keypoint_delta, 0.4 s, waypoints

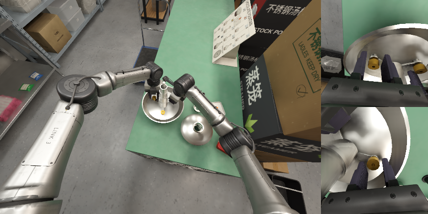R 80 625 353, -16 98 11, 56 0 83, 34. L -37 624 376, -1 98 -19, 100 0 -8, 34. Base. Camera 716, 0 90 43, 100 0 0

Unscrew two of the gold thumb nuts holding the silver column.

R500500500518500527482500473 L500500500466501502533501497 B500500500
